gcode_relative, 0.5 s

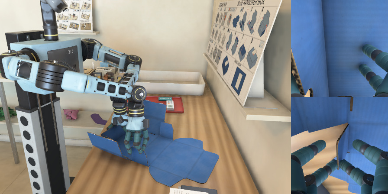R 567 -133 71, 14 -20 -97, 11 98 -19, 41, tips 19 -29 131, 19 28 131, -19 6 129, -19 -8 130. L 413 2 11, 2 0 -100, 99 -10 2, 67, tips 19 42 126, 19 -41 125, -19 -41 126, -19 41 126. Base. Camera 932 -855 592, -39 85 -35, 91 42 1

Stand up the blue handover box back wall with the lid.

T1 G91 G1 X-31.8 Y10.6 Z15.0 A0.6 B-0.1 C0.1 S40.2
T2 G91 G1 X0.0 Y0.0 Z0.0 A0.0 B0.0 C0.0 S65.5
